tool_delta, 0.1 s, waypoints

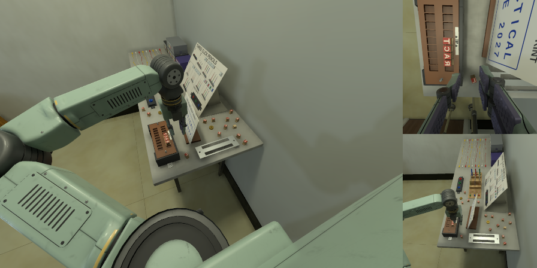R -98 421 398, -2 100 7, 92 -1 40, 30. Base. Camera 1346, 0 75 66, 100 0 0

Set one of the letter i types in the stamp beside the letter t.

R484514502500501503500 B500500500
